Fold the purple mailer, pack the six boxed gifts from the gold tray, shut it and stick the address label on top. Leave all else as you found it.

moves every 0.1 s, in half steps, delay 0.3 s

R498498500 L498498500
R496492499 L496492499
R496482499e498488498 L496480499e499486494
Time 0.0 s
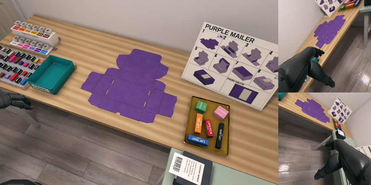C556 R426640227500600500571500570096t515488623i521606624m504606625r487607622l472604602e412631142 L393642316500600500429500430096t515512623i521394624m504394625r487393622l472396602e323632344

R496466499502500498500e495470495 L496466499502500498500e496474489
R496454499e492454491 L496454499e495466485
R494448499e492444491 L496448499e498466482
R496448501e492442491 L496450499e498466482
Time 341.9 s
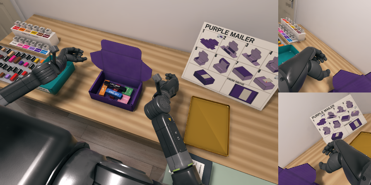C556 R531654373473547584595500531034t515523624i521571625m504572625r487573622l473580609e542642251 L436654407574547547554500416033t515477624i521429625m504428625r487426622l473417609e352643316

Ll500504500
Ll500503500
hold
R488500502 L509500496
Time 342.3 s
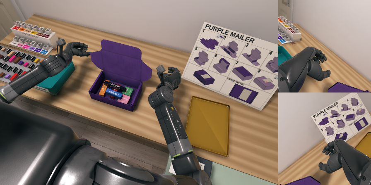C556 R534654381473547584595501531036t515521624i521573625m504572625r487573622l472576609e542642257 L439654415574547547554500416036t515478624i521428625m504428625r487427622l473422609e357643321

R467498507502498498500 L525500482
R453498500 L532498467502502498500e514512489
R452498484 L523498454
R451500473 L518498449500500500500
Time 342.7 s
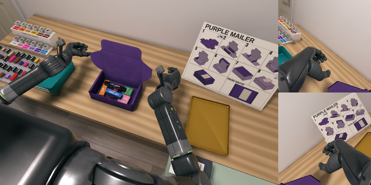C556 R533654381473547584595500531036t515521624i521573625m504572625r487573622l472575609e542642258 L440654415574547547554500416036t515479624i521428625m504428625r487427622l473425609e358643321

R444498477 L528498447
R446500487500498500500t501498500m500501500r500501500e477514499 L534498456500504500500t501503501i500499500m500499500
R453498500500494500500e489506506 L533500471500508500500
R467498507500484500500t501496500i500501500m500502500r500502500l500501500 L526500486500518500500t501505501i500498500m500498500r500498500l500499500
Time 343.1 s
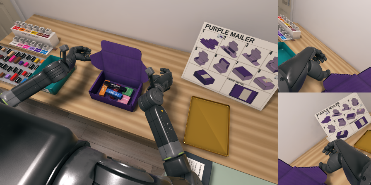C556 R523654378473547584595499531035t514522624i521573625m504572625r487573622l472575609e537645257 L445654406575547547553500415034t514477624i521428625m504428625r487427622l473425609e360646317

R484498510500472500500t501495501 L518498498500528500500t501505500
R494498511500464500500t501492501i500503500m500502500r500502500l500502500 L511498504500536500500t501508500i500498500m500498500r500497500l500498500
R498498511500460502500t501490501l500502500 L509498506500538500500t501509500l500498500e448448552
R496496511500460502500t501487501i500503500m500502500r500502500l500503500 L508496507500538500500t501512501i500498500m500498500r500498500l500497500
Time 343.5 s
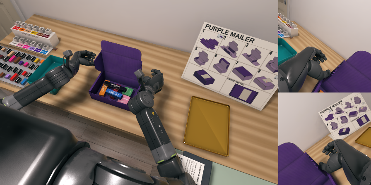C556 R514654377468547582593499537034t514524624i521573625m504573625r487574622l472575609e535647257 L451654400578547542547500412035t515477624i521427625m504427625r487427622l473425609e361647316

R496496511500460500500t502486501l500502500 L508496507500538500500t502512501
R497496507500470500500t503487501 L505496505500530500500t503511501
R498496502500486500500t503489501 L502496502
Rt504492501
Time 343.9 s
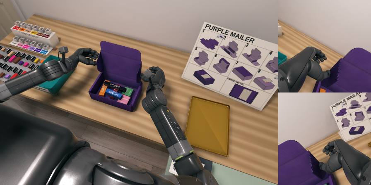C556 R513654379447547570579499561038t514522624i521576625m504575625r487576622l472578609e547638257 L453654400586547520522500402039t514479624i521425625m504425625r487424622l473422609e351637326

Lt504504500
Rt504496501 Lt504503500
Lt504502500
Rt504499500 Lt504501500
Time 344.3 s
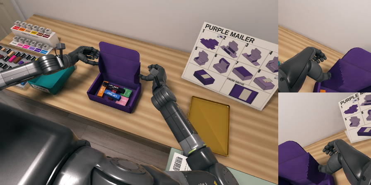C556 R512654380437547562570499571048t514514624i521577625m504576625r487577622l472579609e554631259 L454654401588547508509500400048t514486624i521424625m504424625r487423622l473421609e347630331

Rt504499500 Lt504500500
Rt504500500
Rt504500500 Lt503500501
Rt504500500 Lt503499501
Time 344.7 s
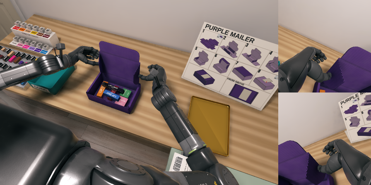C556 R512654380437547562570499572049t514513625i521577625m504576625r487577622l472579609e554631259 L454654401588547508509500400048t515486624i521424625m504424625r487423622l473421609e347630331

Rt504500500
Rt504500500
hold
Lt503501500
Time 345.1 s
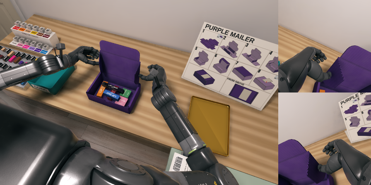C556 R512654380437548562570499572046t515516625i521577625m504576625r487577622l472579609e554631259 L454654401588547508509500400046t515484625i521424625m504424625r487423622l473421609e347630331

hold
Lt502501500
hold
Le505508495
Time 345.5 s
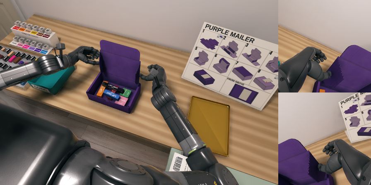C556 R512654380437548562570499572044t515517624i521577625m504576625r487577622l472579609e554631259 L454654401588547508509500400044t516483625i521424625m504424625r487423622l473421609e347630331

Lt502502500e514526481
L502498498e524540466
Le529546461
Rt503498500 Le534548458
Lt502502500e540548457
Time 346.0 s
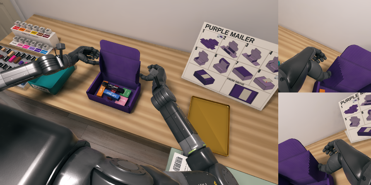C556 R512654380437547562570499572044t516518624i521577625m504576625r487577622l472579609e554631259 L454654401588547508509500400044t516482624i521424625m504424625r487423622l473421609e348632330

Rt502497501 Le545546454
Le551546452
Lt501503501e554542456
Le537526472
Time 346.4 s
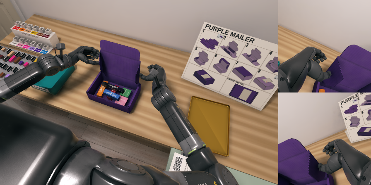C556 R512654380437547562570499572044t516518624i521577625m504576625r487577622l472579609e554631259 L454653401588547508509500400044t515482624i521424625m504424625r487423622l473421609e354641322

hold
hold
Rt502497500
hold
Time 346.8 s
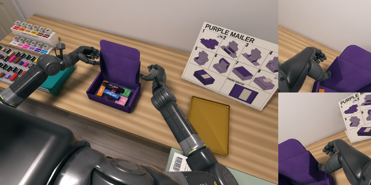C556 R512654380437547562570499572044t515518625i521577625m504576625r487577622l472579609e554631259 L454653401588547508509501400044t515483625i521424625m504424625r487423622l473421609e363648315

Rt502496500 Lt502501500
Re478522494
Re461542488
Rt502497500e450548488
Re447548489
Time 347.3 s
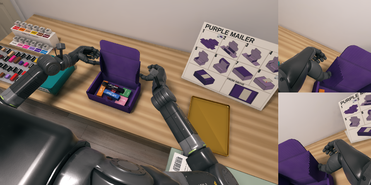C556 R512654380437547562570499572044t515517625i521577625m504576625r487577622l472579609e554631259 L454653401588547508509501400045t515483625i521424625m504424625r487423622l473421609e363649314

Re441546492
Re435546493
Re430544496 Lt501501500
Re433538500
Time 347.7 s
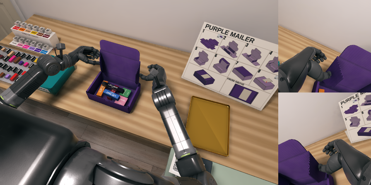C556 R512654380437547562570499572045t515517624i521577625m504576625r487577622l472579609e545640256 L454653401588547508509501400044t515483625i521424625m504424625r487423622l473421609e363649314

Rt503498500
hold
Lt501502500
hold
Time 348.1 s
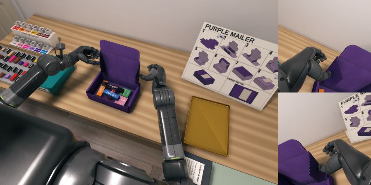C556 R512654380437547562570499572045t514517624i521577625m504576625r487577622l472579609e532648255 L454653401588547508509501400044t515483624i521424625m504424625r487423622l473421609e363649314

hold
Lt501502500
R495500495498498502500 L502500498498506500500
R485498489498492502500 L503500493500518500500
R479498488500484500500t503498501m500501500 L505498493500528500500
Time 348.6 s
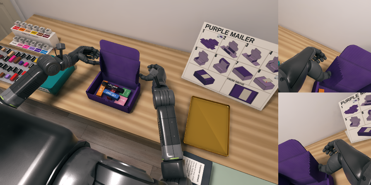C556 R512654380437547562570499572045t515517624i521577625m504576625r487577622l472579609e531649255 L454653401588547508509501400044t515483624i521424625m504424625r487423622l473421609e363649314

R481496498500474500500 L505498495500534500500t501502500
R489498506500466500500 L506498501500536500500
R494498509500464500500t503498501e578438533 L507498505498536500500
R496498509498464500500r500501500l500501500e563440536 L509498504498534500500i500499500m500499500r500499500
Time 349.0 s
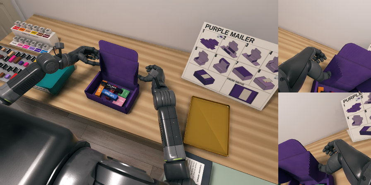C556 R509653378433547558565499576045t515517624i521577625m504576625r487577622l472579609e535647255 L455653399588547497497500400045t515483624i521424625m504424625r487423622l473421609e357643320

R493498508498466500500e545448540 L511496502500534500500
R486496509500468500500t499501499i500499500r500498500l500498500e521468541 L517494494502534500500t500496500i500502500m500502500r500502500l500502500
R470496512500472500500t499507499i500497500m500499500l500497500e496492542 L530494488502530498500t500493500i500504500
R458496513500480502500t500516497i500492499m500496500r500494500l500494500e485504538 L537496482500520498500t501490499i500505499m500503499r500506500l500506500
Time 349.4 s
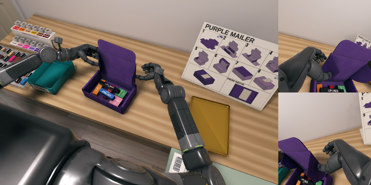C556 R507654379421547538543500590046t517516625i521577625m504577625r487577622l472579609e550635261 L456654399584547474471499404047t515485624i521424625m504424625r487423622l473421609e352632334

R460498513500490500500t502526494i500487498m500493499 L536498484t501494500i500503500r500505500
R471500510t502524493i500487497m500492498r500495500l500495500 L526500488500502502500t501494500i500503500m500503500r500506500l500506500
R483498506t503526491i500485496m500490498r500495500l500495500 L516500490t501495500i500503500m500503500r500504500l500504500
R486498503t504522492i500488497m500491498r500494500l500494500 Lt501493499i500505499m500504500r500504500l500504500
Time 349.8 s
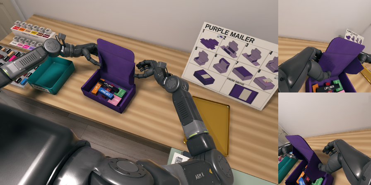C556 R502653381414547521524500597038t515521624i521573625m504576625r487575622l472576609e551631270 L462653397577546457451500413039t514480624i521427625m504425625r487425622l473423609e360632339

Rt505517494i500491498m500492499r500494500l500494500 Lt500492498i500506499m500504499r500504500l500504500
R494498501t504507498i500496499m500498500 L506502491t500491498i500507499m500504500
R501498496t503502500i500498500m500500501r500495500l500495500 L498502492t500491498i500507499
R508498490t501501500i500499500r500499500l500499500 L489502494500502502500t500496499i500504499m500501500r500501500
